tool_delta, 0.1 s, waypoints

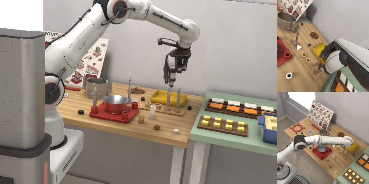R 187 442 1617, 0 100 0, -10 0 99, 28, tips 21 42 177, 34 91 178, 9 91 178, -14 57 93, -30 56 85. Base. Camera 596, 2 30 95, 100 -8 0

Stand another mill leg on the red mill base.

R501500512t500500500i500500500m500500500r500500500l500500500 B500501500
